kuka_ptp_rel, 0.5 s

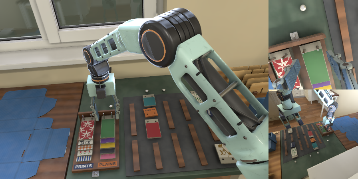R joints -18 50 -3 72 3 58 35, 617 179 85, 0 1 -100, -34 -94 -1, 68. Torso joints 302. Camera -15 298 703, 73 -28 -62, -40 -91 -5

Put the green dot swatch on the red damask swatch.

PTP_REL {A1 6.65, A2 -6.53, A3 -0.42, A4 4.29, A5 0.03, A6 2.29, A7 -7.09}
